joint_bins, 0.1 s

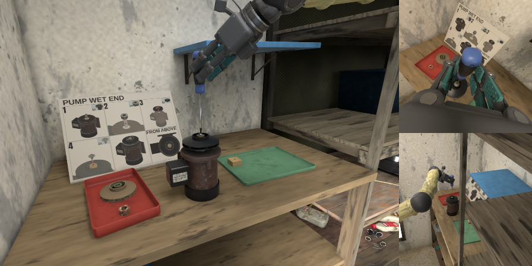R joints 130 34 67 105 77 50 61, 844 -13 355, 74 27 -61, 35 -94 1, 32. Torso joints 527. Camera 392 316 365, 79 -54 -30, -57 -82 -3

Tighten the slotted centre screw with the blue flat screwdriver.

129 127 128 128 128 130 130 0 128
